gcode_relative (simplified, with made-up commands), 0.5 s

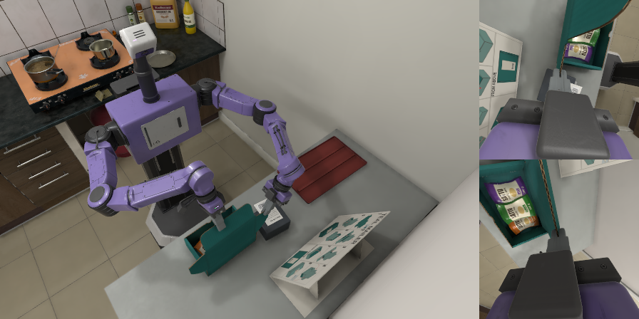R 620 -69 287, 46 1 -89, 89 1 46, 2. L 642 123 205, 2 -48 -87, -100 -3 0, 1. Base. Camera 1020 -285 1215, -50 37 -78, 61 79 -1

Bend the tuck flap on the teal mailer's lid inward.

T1 G91 G1 X-20.2 Y-0.6 Z-20.1 A0.6 B-23.4 C-0.3 S17.6
T2 G91 G1 X0.0 Y0.0 Z0.0 A0.0 B0.0 C0.0 S0.0
